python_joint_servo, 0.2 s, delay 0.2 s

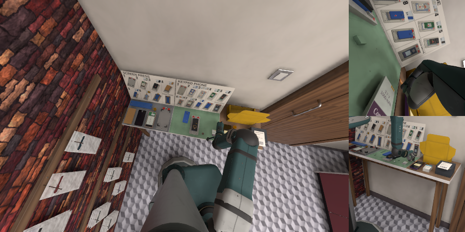R joints -58 91 89 -67 -26, 368 484 17, 50 30 -81, 16 89 42, 0, tips 21 44 80, 18 46 124, 6 43 74. Torso joints 882. Base. Head 85 69. Camera -55 229 988, 3 36 -93, 100 -8 0
arm.servo_j([-1.006, 1.597, 1.551, -1.172, -0.449])
arm.gripper.move(0.000)
arm.move_thumb(0.021, 0.044, 0.080)
arm.move_index(0.018, 0.046, 0.124)
arm.move_middle(0.006, 0.043, 0.074)
torso.move(0.882)
base.move(0.000, 0.000, 0.000)
head.move(1.488, 1.200)

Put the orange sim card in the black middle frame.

arm.servo_j([-1.019, 1.617, 1.442, -1.082, -0.447])
arm.move_thumb(0.022, 0.045, 0.081)
arm.move_index(0.018, 0.048, 0.125)
arm.move_middle(0.006, 0.044, 0.075)
head.move(1.486, 1.200)
